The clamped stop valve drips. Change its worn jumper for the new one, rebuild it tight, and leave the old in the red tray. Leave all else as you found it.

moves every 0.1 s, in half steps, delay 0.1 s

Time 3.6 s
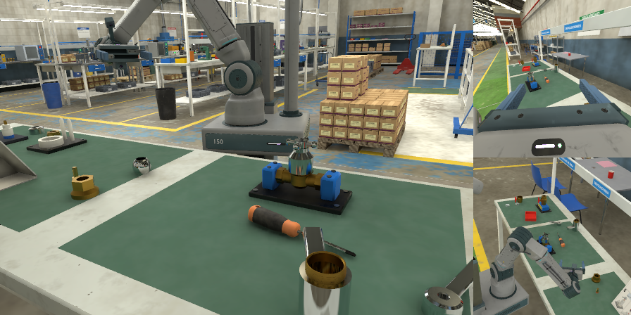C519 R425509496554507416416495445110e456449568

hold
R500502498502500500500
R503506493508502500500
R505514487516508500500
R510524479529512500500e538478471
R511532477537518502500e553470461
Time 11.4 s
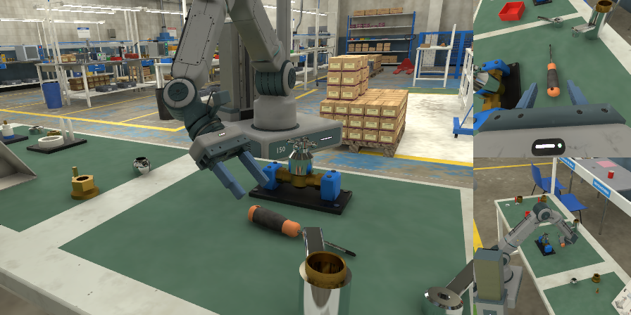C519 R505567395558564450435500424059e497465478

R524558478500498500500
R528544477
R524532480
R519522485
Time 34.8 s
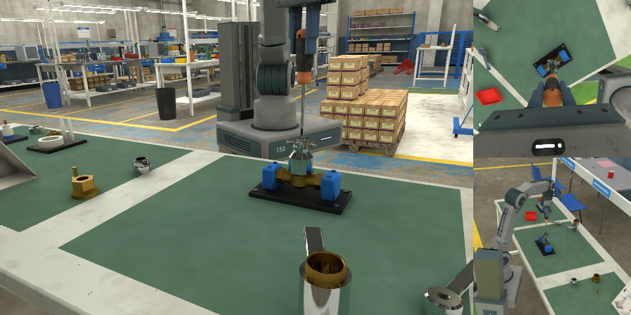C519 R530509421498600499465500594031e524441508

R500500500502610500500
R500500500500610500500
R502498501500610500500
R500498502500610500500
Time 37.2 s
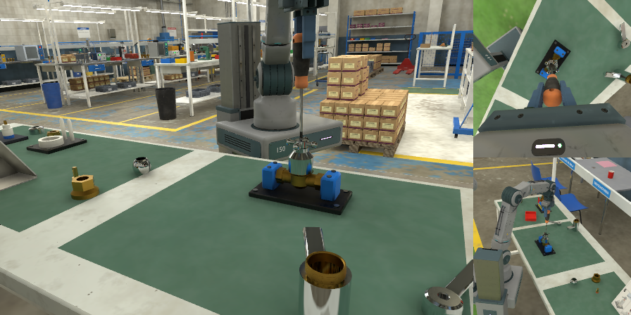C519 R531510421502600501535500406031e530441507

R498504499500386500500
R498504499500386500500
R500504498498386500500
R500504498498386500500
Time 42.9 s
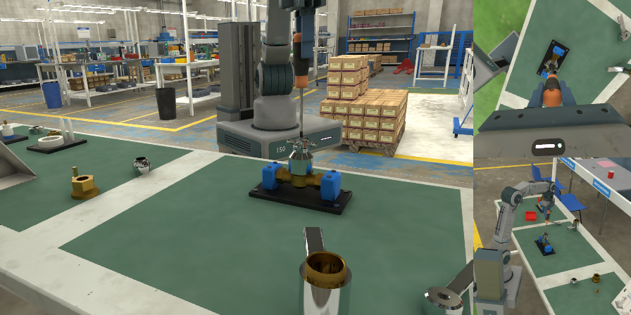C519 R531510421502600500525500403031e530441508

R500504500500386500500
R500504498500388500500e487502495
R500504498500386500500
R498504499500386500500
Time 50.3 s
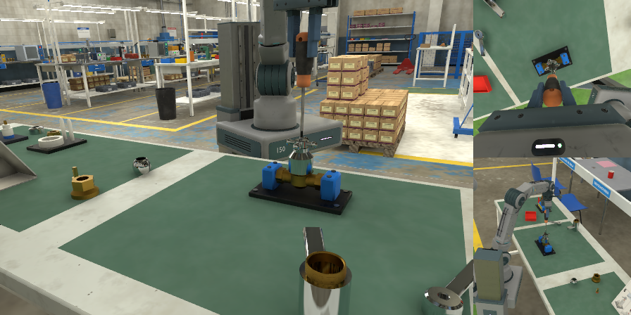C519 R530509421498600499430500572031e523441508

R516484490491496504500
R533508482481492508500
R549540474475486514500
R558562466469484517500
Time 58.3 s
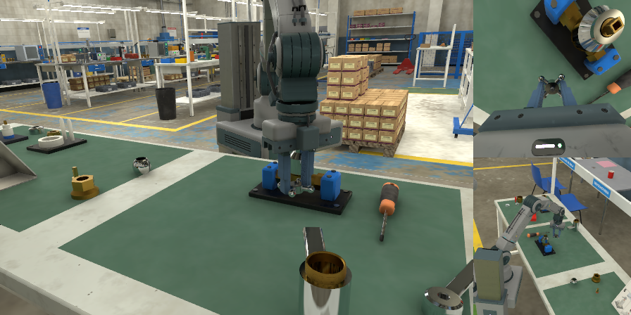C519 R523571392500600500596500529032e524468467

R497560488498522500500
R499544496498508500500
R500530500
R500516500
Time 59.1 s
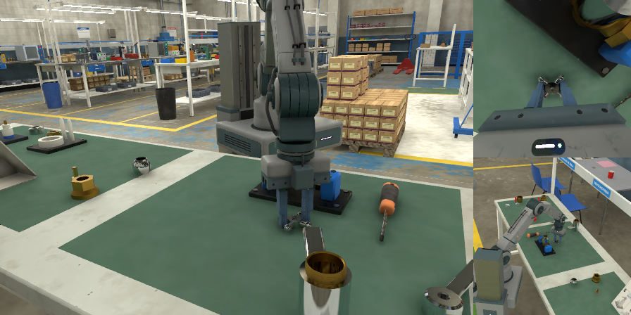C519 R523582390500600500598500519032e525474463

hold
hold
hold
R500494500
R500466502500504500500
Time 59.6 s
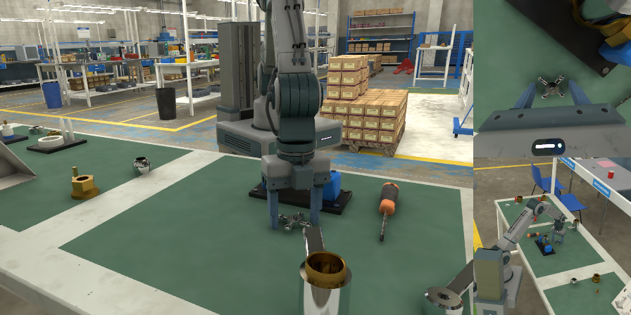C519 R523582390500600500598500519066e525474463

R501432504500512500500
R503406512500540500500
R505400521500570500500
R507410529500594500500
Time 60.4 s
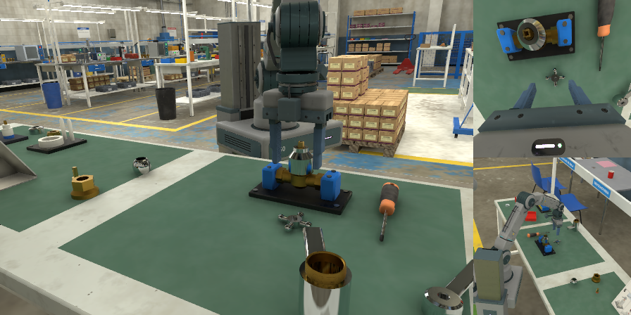C519 R524553398500600500574500433066e534457479

R508466533500610500500e522476534
R508470533500610500500e524478531
R507472531502608500500
R509476531502608500500
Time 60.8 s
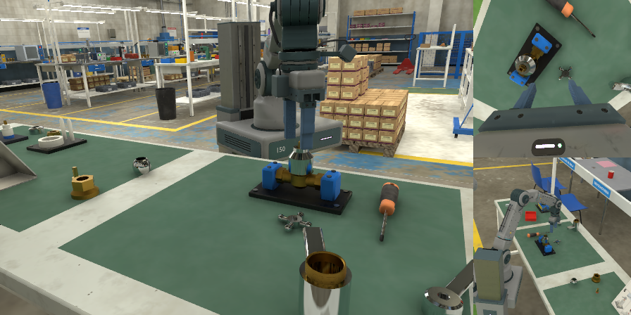C519 R526546404500600499514499401066e538454484

R507480531500610500500
R508484533500610502500
R508488533500610502500
R507496531500610500500
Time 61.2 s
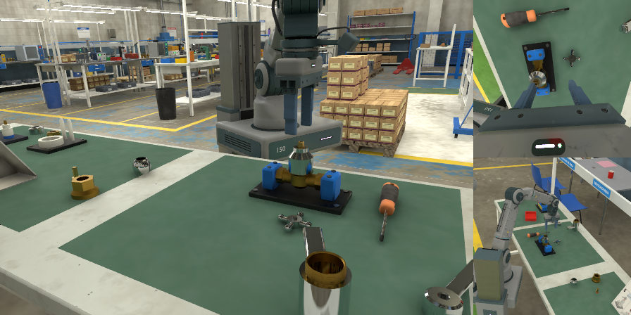C519 R527542411500600500440500420066e543450491

R507506531500610500500
R508526533500608500500
R509550531500602500500
R505578523500576500500e553526480
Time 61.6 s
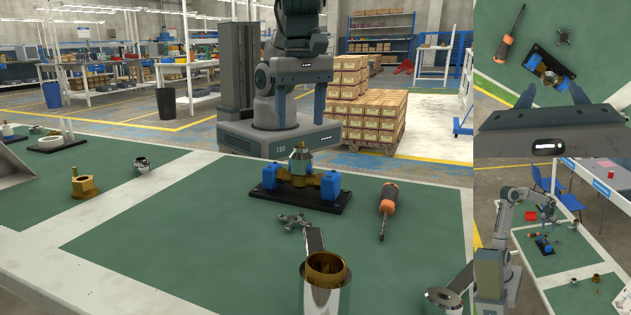C519 R529543417500600500401500485066e548449495

R501594512500544500500e567544462
R501586504500518502500e558546460
R500564502e532534468
R499534502500500500500e512516483
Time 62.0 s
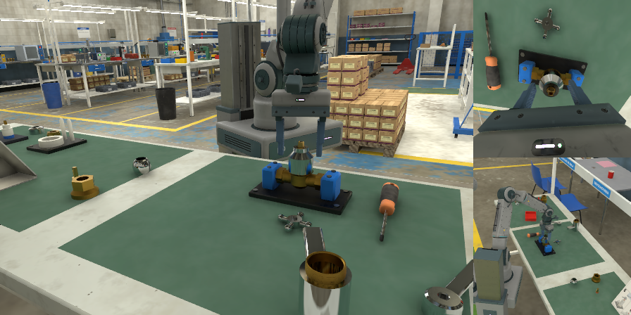C519 R530561420500600500403500523066e560456490

hold
hold
hold
R502498500500500500460
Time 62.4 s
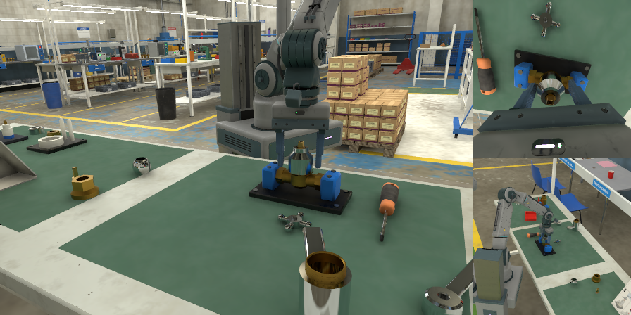C519 R530565421500600500403500523066e561458487

R502500500500500500460
R502500500500500500460
R498500500500500500490
R498500500500500500490
R498500500500492500490
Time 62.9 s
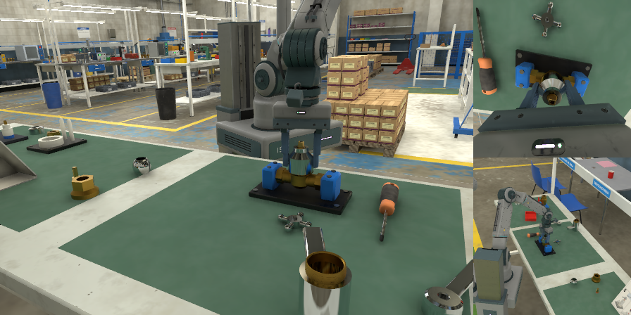C519 R530565421500600500403500523050e561458487

R498500500500456500500
R498500500500414500500
R498500500500390500500
R498500500500384500500
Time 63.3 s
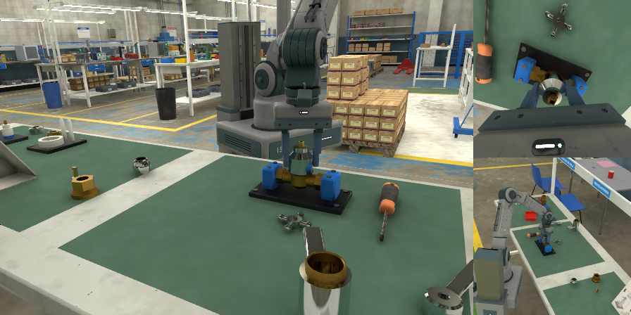C519 R530565421500600500401500485050e556456488

R498500500500384500500
R498500500500386500500
R498500500500386500500
R498500500500386500500
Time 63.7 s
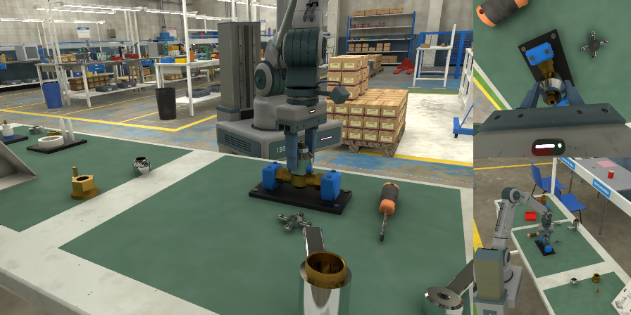C519 R530565421500600500443500418050e549453488

R498500500500386500500
R498500500500388500500
R498500500500388500500
R498500500500386500500
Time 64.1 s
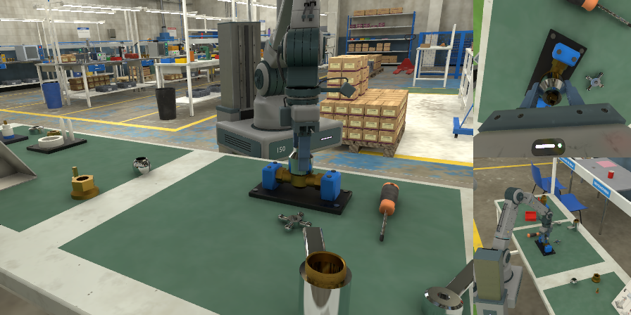C519 R530565421500600500520500402050e542451489

R498500500500386500500
R498498499500388500500
R498498499500388500500
R498498499500386500500
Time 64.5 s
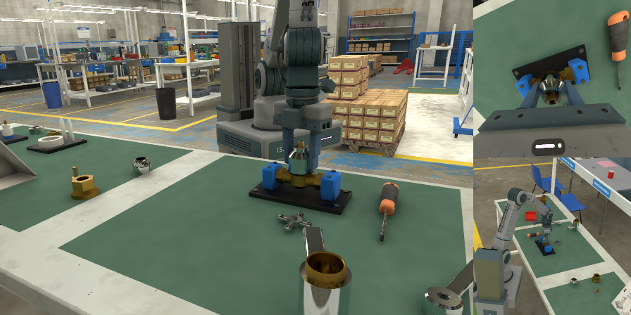C519 R530565421500600500579500439050e537451489

R498498499500386500500
R498498499500388500500
R498498499500388500500
R500498498500386500500
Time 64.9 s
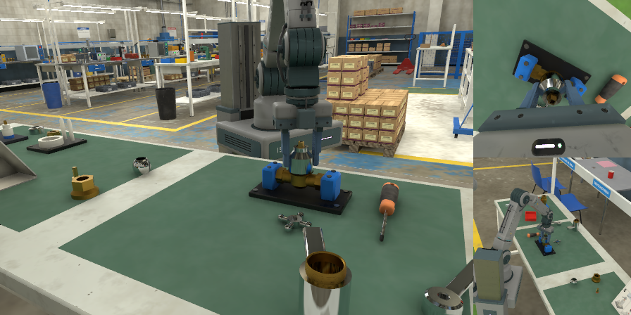C519 R530565421500600500599500515050e531450489

R500498498500386500500
R500498498500388500500
R500498498500388500500
R500498498500386500500
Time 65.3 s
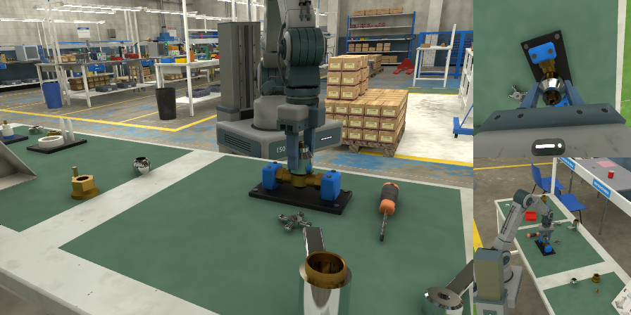C519 R530565421500600500549500587050e524451488

R500498500500386500500
R500498500500388500500
R500498500500388500500
R500498500500386498500
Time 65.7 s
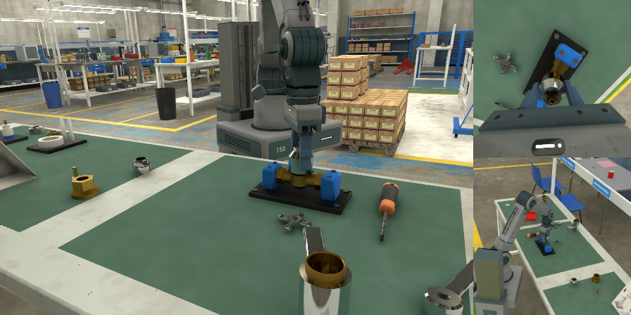C519 R530565421500600500481500598050e520451488

R500498500500386498500
R500498500500388498500
R500498500500388498500
R500498500500394498500
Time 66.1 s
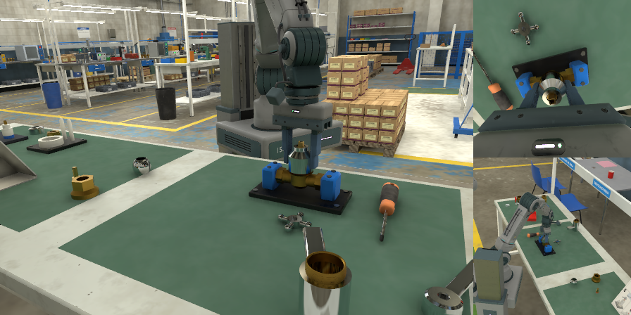C519 R530565421499600500411499545050e512453488

R500498500500432498500
R500498500500474498500
hold
hold
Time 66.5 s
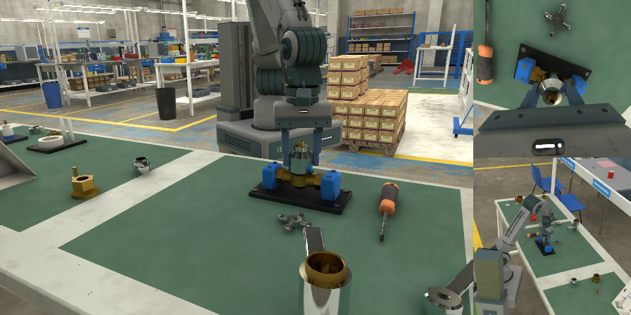C519 R530565421499600500400499506050e509453488

R500498500500500498510
R500498500500500498509
hold
hold
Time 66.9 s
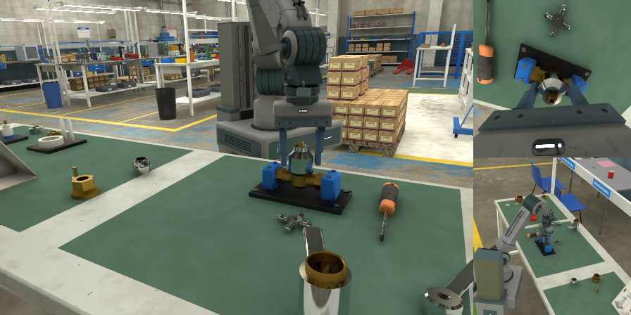C519 R530564421500600500400500506059e509453488

R500500500500508500500
R500500500500544500500
R500500500500586500500
R502500500500608500500
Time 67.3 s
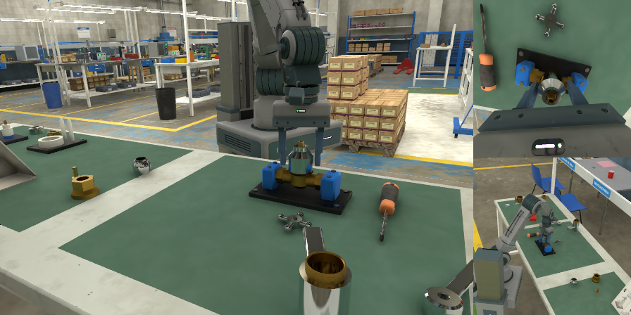C519 R530564421500600500407500536059e512452488

R500500500500612500500
R500500500500612500500
R500500502502614500500
R500500500502614500500
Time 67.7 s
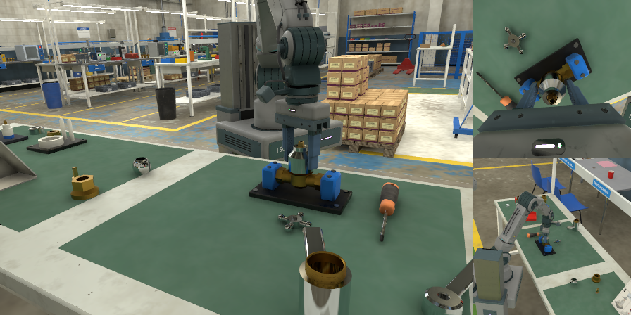C519 R530564421500600500461500592059e519451488

R500500500500612500500
R500500500500612500500
R500500502500612500500
R500500500502614500500
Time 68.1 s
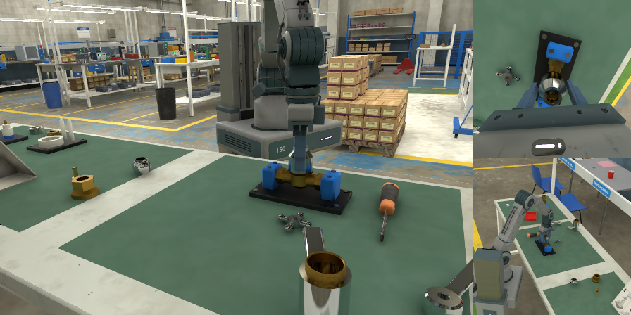C519 R530564421500600500539500592059e525450489

R500500500502614500500
R500500500500612500500
R500500500500612502500e521500501
R500500500500612500500
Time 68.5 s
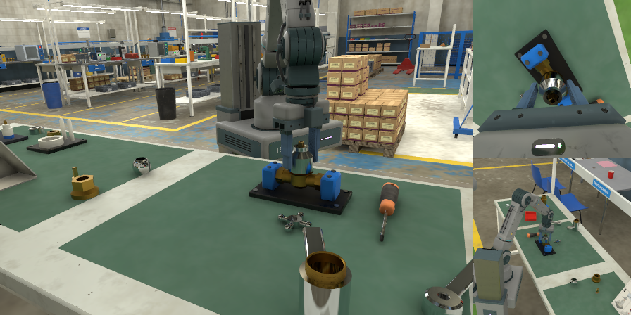C519 R530564421500600500590500544059e529450489

R498500500500612500500
R500500500500612500500
R500500500500614500500
R500500500500614500500
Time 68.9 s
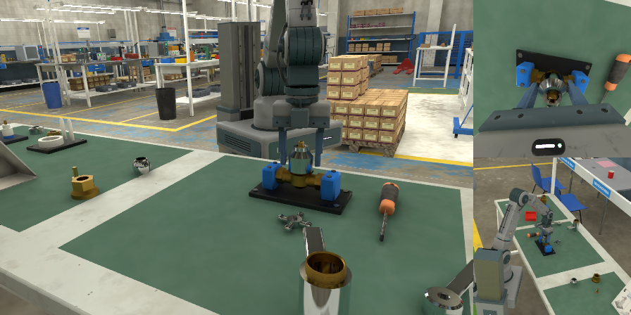C519 R530564421500600500590500456059e535451489

R500500500500612500500
R500500502500612500500
R500500500500612500500
R498500500500612500500
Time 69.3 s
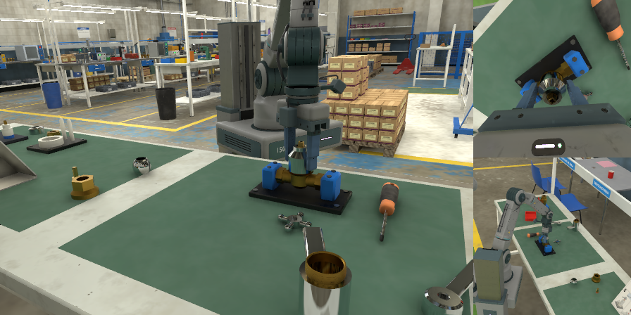C519 R530564421500600500540500408059e540451489

R500500500500612500500
R500500500500614500500
R500500500500614500500
R500500500500612500500
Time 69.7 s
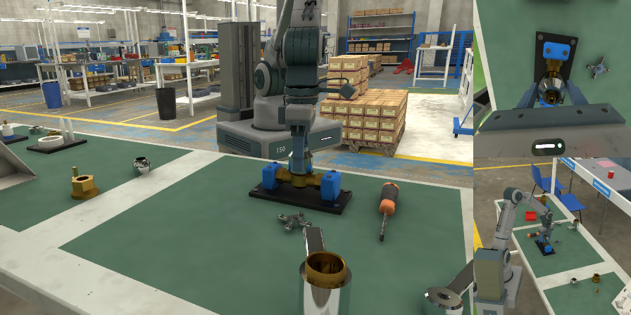C519 R530564421500600500452500412059e548453489

R500500500500612500500
R500500500500612500500
R500500500500612500500
R500502500500612500500
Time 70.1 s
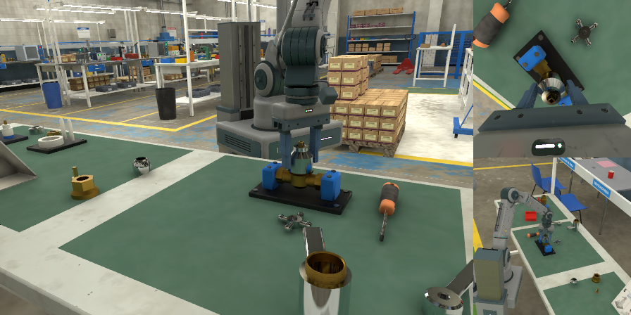C519 R530564421500600500407500464059e554455488

R500500500500606502500
R498500500500568502500
R500500500500528500500
R498500500
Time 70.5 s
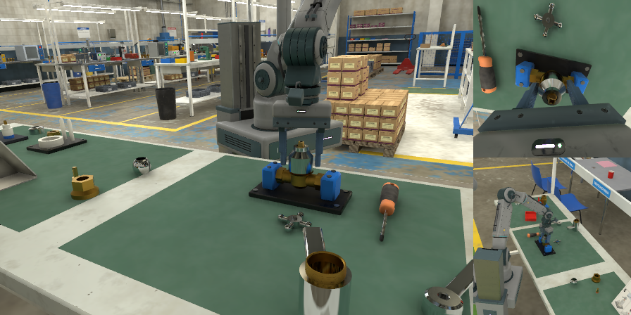C519 R530564421500600500403500524059e562458488

hold
R500500500500498500460
R500500500500498500460
R500500500500500500460
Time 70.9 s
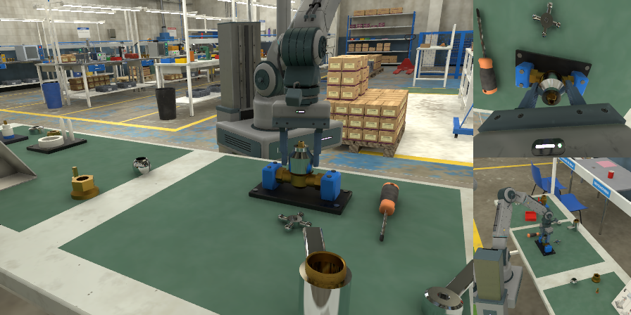C519 R530564421500600500403500523050e562458488

R498500500500500500490
R498500500500492502490
R498500500500454500490
R498500500500414500500
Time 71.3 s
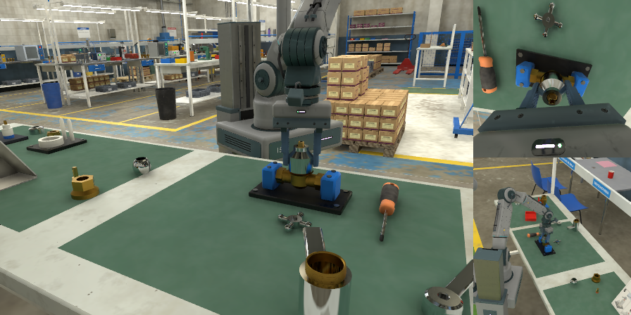C519 R530564421500600500401500511050e560457488

R498500500500392500500
R498500500500386500500
R498500500500386500500
R498500500500386500500
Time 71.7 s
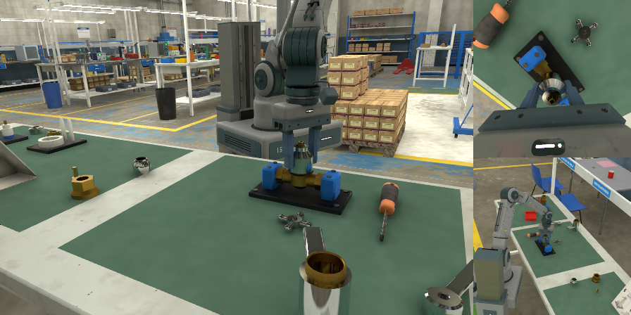C519 R530564421500600500421500438050e553454488

R498500500500386500500
R498500500500386500500
R498500500500386500500
R498500500500386500500
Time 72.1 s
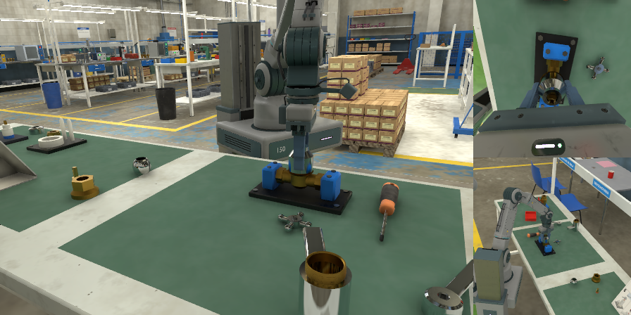C519 R530564421500600500490500400050e546452489

R498500500500386500500
R498500499500386500500
R498500499500386500500
R498500499500386500500
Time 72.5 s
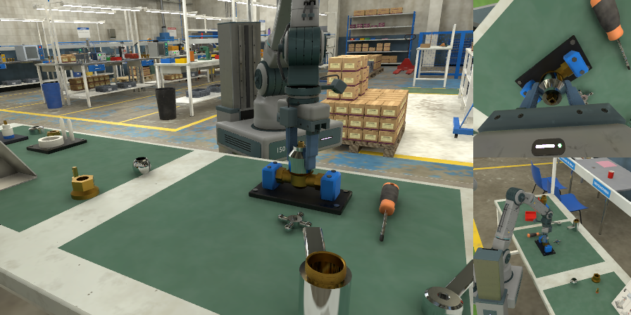C519 R530564421500600500557500418050e541451489

R498500499500386500500
R498500499500386500500
R498498499500386500500
R498498499500386500500
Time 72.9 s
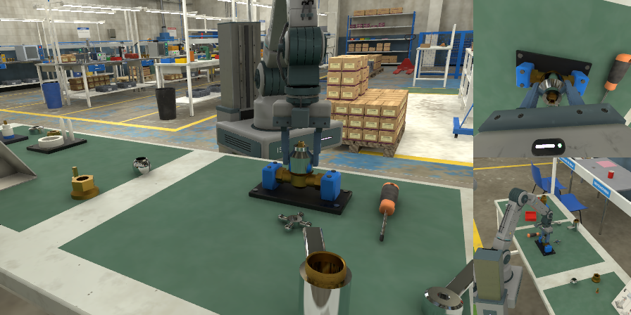C519 R530564421500600500600500495050e533450489

R498498499500386500500
R500498498500386500500
R500498498500386500500
R500498498500386500500
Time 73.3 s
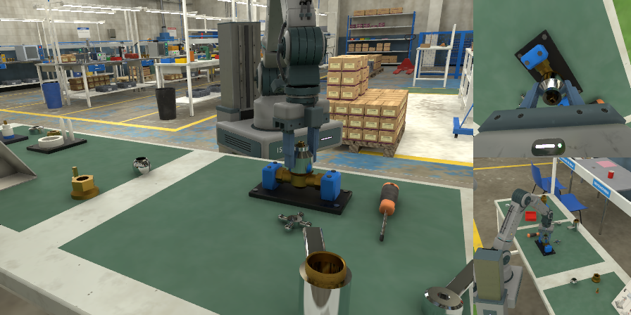C519 R530564421500600500573500569050e528450489

R500498498500386500500
R500498498500386500500
R500498500500388500500
R500498500500388500500
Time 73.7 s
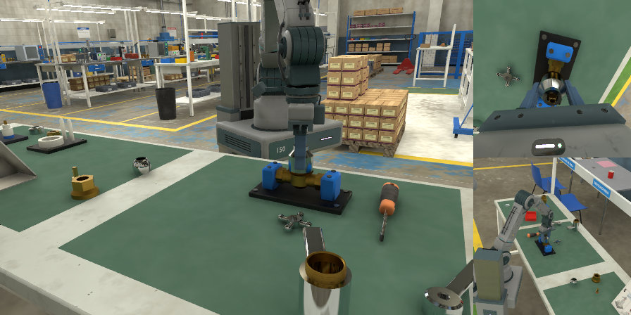C519 R530564421500600500511500599050e523451489

R500498500500386500500e463506498
R500498500500386500500
R500498500500386500500
R500498500500388500500
